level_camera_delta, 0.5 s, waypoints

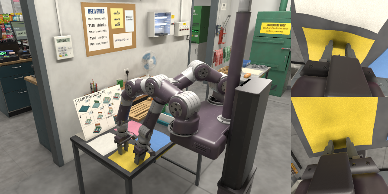R -42 816 1025, -18 97 16, 65 0 76, 40. L -147 819 1117, 0 100 0, 65 0 76, 40. Base. Camera 832, 0 37 93, 100 1 0

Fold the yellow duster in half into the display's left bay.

R500502500500500500486 L500502500500499500486 B500500500
